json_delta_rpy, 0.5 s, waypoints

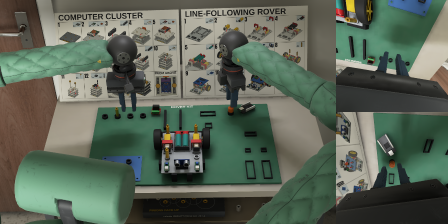R 861 -205 67, 0 0 -100, -90 -44 -1, 30. L 725 98 107, 0 0 -100, -20 98 0, 21. Camera -555 -355 1190, 75 19 -64, 21 -98 -4

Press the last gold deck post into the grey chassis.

{"right": {"position": {"x": 0.4, "y": 1.5, "z": 0.0}}, "left": {"position": {"x": 58.0, "y": 64.7, "z": -34.6}, "rotation": {"roll": 0.4, "pitch": -0.3, "yaw": 0.0}}}
